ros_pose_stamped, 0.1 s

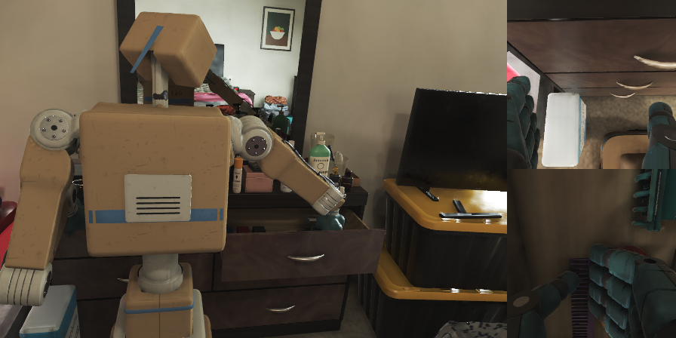R 386 -687 30, 2 0 -100, 100 -3 2, 13, tips 0 -31 181, 43 7 184, 14 7 184, -14 7 184, -43 7 184. L 348 297 160, 57 1 -82, 0 -100 -1, 156, tips 0 97 180, 43 -93 183, 14 -93 183, -14 -93 183, -43 -93 183. Camera -917 -37 868, 92 -21 -33, -20 -98 8
right_pose: {position: {x: 0.3859, y: -0.6869, z: 0.0303}, orientation: {x: 0.717, y: 0.697, z: 0.009, w: 0.006}}
right_gripper: {position: 0.0128}
right_thumb: {thumb_x: 0.0000, thumb_y: -0.0313, thumb_z: 0.1806}
right_index: {index_x: 0.0427, index_y: 0.0074, index_z: 0.1836}
right_middle: {middle_x: 0.0142, middle_y: 0.0074, middle_z: 0.1836}
right_ring: {ring_x: -0.0142, ring_y: 0.0074, ring_z: 0.1836}
right_little: {little_x: -0.0427, little_y: 0.0074, little_z: 0.1836}
left_pose: {position: {x: 0.3485, y: 0.2969, z: 0.1603}, orientation: {x: -0.954, y: 0.001, z: -0.301, w: 0.004}}
left_gripper: {position: 0.1564}
left_thumb: {thumb_x: 0.0000, thumb_y: 0.0966, thumb_z: 0.1803}
left_index: {index_x: 0.0427, index_y: -0.0933, index_z: 0.1835}
left_middle: {middle_x: 0.0142, middle_y: -0.0933, middle_z: 0.1835}
left_ring: {ring_x: -0.0142, ring_y: -0.0933, ring_z: 0.1835}
left_little: {little_x: -0.0427, little_y: -0.0933, little_z: 0.1835}

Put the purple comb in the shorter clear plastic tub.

right_pose: {position: {x: 0.3859, y: -0.6869, z: 0.0299}, orientation: {x: 0.717, y: 0.697, z: 0.010, w: 0.006}}
right_gripper: {position: 0.0000}
right_thumb: {thumb_x: 0.0000, thumb_y: -0.0121, thumb_z: 0.1735}
right_index: {index_x: 0.0427, index_y: -0.0007, index_z: 0.1795}
right_middle: {middle_x: 0.0142, middle_y: -0.0007, middle_z: 0.1796}
right_ring: {ring_x: -0.0142, ring_y: -0.0007, ring_z: 0.1795}
right_little: {little_x: -0.0427, little_y: -0.0008, little_z: 0.1795}
left_pose: {position: {x: 0.3486, y: 0.2967, z: 0.1604}, orientation: {x: -0.954, y: 0.001, z: -0.301, w: 0.004}}
left_thumb: {thumb_x: 0.0000, thumb_y: 0.0966, thumb_z: 0.1802}
left_index: {index_x: 0.0427, index_y: -0.0934, index_z: 0.1834}
left_middle: {middle_x: 0.0142, middle_y: -0.0934, middle_z: 0.1834}
left_ring: {ring_x: -0.0142, ring_y: -0.0934, ring_z: 0.1834}
left_little: {little_x: -0.0427, little_y: -0.0934, little_z: 0.1834}
